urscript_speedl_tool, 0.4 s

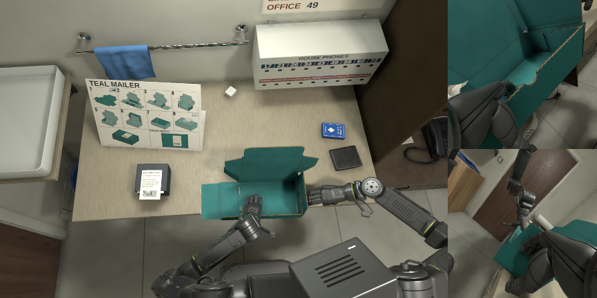R 332 1172 279, -36 93 -2, -93 -36 -3, 59, tips 13 5 105, 18 74 106, 3 78 106, -11 75 102, -23 76 91. L 120 1246 245, 11 99 -10, -17 -8 -98, 81, tips 12 31 88, 17 -110 90, 3 -113 89, -11 -111 88, -26 -105 70. Base. Camera 2052, -1 92 39, 100 1 0

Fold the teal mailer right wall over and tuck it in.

speedl(in_tool([-0.029, 0.050, 0.013, -0.78, 0.00, 0.00]), a=5) # right
rq_move(70) # right
set_thumb([0.000, 0.000, 0.000]) # right
set_index([0.000, 0.000, 0.000]) # right
set_middle([0.000, -0.007, -0.001]) # right
set_ring([0.000, 0.000, 0.000]) # right
set_little([0.000, 0.000, 0.000]) # right
speedl(in_tool([0.000, 0.000, 0.000, 0.00, 0.00, 0.00]), a=5) # left
rq_move(0) # left
set_thumb([0.003, 0.001, 0.001]) # left
set_index([0.000, 0.000, 0.000]) # left
set_middle([0.000, 0.000, 0.000]) # left
set_ring([0.000, 0.000, 0.000]) # left
set_little([0.000, 0.000, 0.000]) # left
set_base([0.000, 0.000, 0.000])
